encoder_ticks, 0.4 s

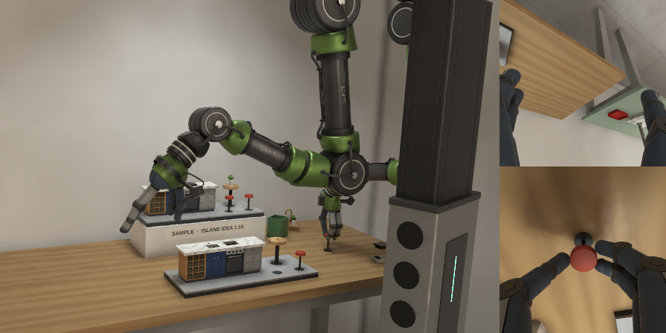R joints 7 -23 103 -19 -43 -150, 361 -282 60, 0 0 -100, -88 47 0, 26, tips 0 -23 145, 12 22 146, -12 20 147. L joints 66 -17 131 -6 -69 -137, 262 540 273, 40 7 -91, -17 98 0, 126, tips 0 75 145, 12 -74 147, -12 -74 147. Torso joints 837. Base. Camera -629 1223 580, 66 -73 -17, -73 -68 4
2130,1785,3222,1827,1554,347,26,0,-23,145,12,22,146,-12,20,147,2800,1858,3543,1979,1259,485,126,0,75,145,12,-74,147,-12,-74,147,837,0,0,2048

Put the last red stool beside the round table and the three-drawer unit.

2106,1774,3262,1821,1522,358,9,0,-20,145,12,19,146,-12,17,146,2800,1858,3543,1979,1259,485,126,0,75,145,12,-74,147,-12,-74,147,837,0,0,2048
